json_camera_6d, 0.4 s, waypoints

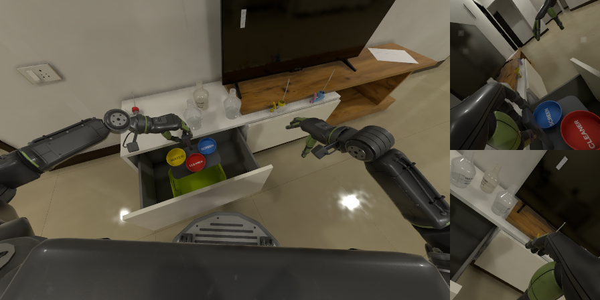R 263 -36 557, -8 35 93, -31 -90 31, 96, tips 15 -12 123, 21 106 124, 4 106 126, -13 107 122, -28 104 102. L -160 -49 603, 35 40 85, -85 52 11, 12, tips 15 -28 124, 21 -70 126, 5 -39 122, -13 -50 122, -27 -53 110. Base. Camera 973, 0 -57 -82
{"right": {"position": [0.263, -0.036, 0.557], "rotation": [-0.948, 0.262, -0.180, -0.308, -0.900, 0.310], "gripper": 0.096, "thumb": [0.015, -0.012, 0.123], "index": [0.021, 0.106, 0.124], "middle": [0.004, 0.106, 0.126], "ring": [-0.013, 0.107, 0.122], "little": [-0.028, 0.104, 0.102]}, "left": {"position": [-0.160, -0.049, 0.603], "rotation": [0.394, 0.756, -0.523, -0.849, 0.517, 0.107], "gripper": 0.012, "thumb": [0.015, -0.028, 0.124], "index": [0.021, -0.070, 0.126], "middle": [0.005, -0.039, 0.122], "ring": [-0.013, -0.050, 0.122], "little": [-0.027, -0.053, 0.110]}, "base": [0.000, 0.000, 0.000]}

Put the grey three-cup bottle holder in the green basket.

{"right": {"position": [0.263, -0.036, 0.557], "rotation": [-0.948, 0.262, -0.181, -0.308, -0.900, 0.310], "gripper": 0.096, "thumb": [0.015, -0.012, 0.123], "index": [0.021, 0.105, 0.124], "middle": [0.004, 0.106, 0.126], "ring": [-0.013, 0.106, 0.122], "little": [-0.028, 0.104, 0.102]}, "left": {"position": [-0.170, 0.028, 0.732], "rotation": [0.430, 0.645, -0.632, -0.836, 0.549, -0.008], "gripper": 0.000, "thumb": [0.022, -0.056, 0.114], "index": [0.020, -0.043, 0.117], "middle": [0.005, -0.039, 0.121], "ring": [-0.013, -0.051, 0.122], "little": [-0.027, -0.053, 0.110]}, "base": [0.000, 0.000, 0.000]}
